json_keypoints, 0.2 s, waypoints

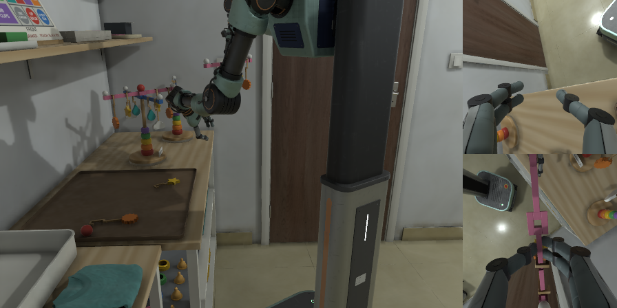R 654 -46 1257, 0 0 -100, 93 38 1, 2, tips 0 -10 145, 12 9 146, -12 9 146. L 563 153 977, 24 -65 -72, -50 56 -66, 51, tips 0 35 145, 12 -33 146, -12 -34 146. Base. Camera -784 830 1390, 81 -48 -33, -51 -86 -2
{"right": {"points": [654.0, -46.1, 1376.7, 644.4, -49.6, 1256.7, 664.5, -41.4, 1256.8], "thumb": [0.0, -10.1, 145.0], "index": [11.5, 8.6, 146.2], "middle": [-11.5, 9.0, 146.2]}, "left": {"points": [534.4, 231.1, 1063.4, 545.2, 173.1, 953.0, 580.8, 133.5, 1000.2], "thumb": [0.0, 34.7, 145.0], "index": [11.5, -33.4, 146.4], "middle": [-11.5, -33.6, 146.5]}, "base": [0.0, 0.0, 0.000]}

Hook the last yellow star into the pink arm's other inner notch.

{"right": {"points": [653.9, -46.3, 1377.2, 645.1, -49.5, 1257.2, 663.7, -42.0, 1257.3], "thumb": [0.0, 13.0, 132.9], "index": [11.5, -12.3, 135.2], "middle": [-11.5, -10.2, 137.1]}, "left": {"points": [514.7, 264.3, 1052.8, 511.1, 219.2, 936.0, 566.5, 187.8, 968.3], "thumb": [0.0, 35.0, 145.0], "index": [11.5, -33.7, 146.5], "middle": [-11.5, -33.7, 146.5]}, "base": [0.1, -0.1, 0.000]}
